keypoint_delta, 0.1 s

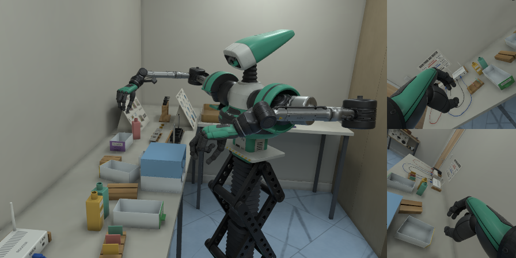R -331 371 1543, -14 96 -25, -45 -28 -85, 25, tips 14 27 124, 23 67 125, 6 67 125, -10 40 66, -21 39 60. L 43 350 871, -35 94 2, 93 35 -10, 26, tips 15 -26 124, 24 -67 125, 6 -67 125, -10 -40 66, -21 -39 59. Base. Camera 719, 1 29 96, 100 -4 0

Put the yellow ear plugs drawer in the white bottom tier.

R502499501499500499499500499t500500500i500500500m500500500r500500499l500500500 L502500500500500500500500500t500500500i500500501m499500500r500500500l500500499 B504498516
